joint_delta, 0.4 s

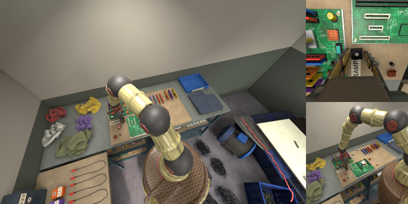R joints -5 42 35 77 0 26 113, 628 55 37, -1 0 -100, -95 31 1, 49. Torso joints 412. Base. Camera 39 147 1044, 46 -37 -81, -63 -78 1

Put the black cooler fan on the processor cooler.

R500497502502498493502460
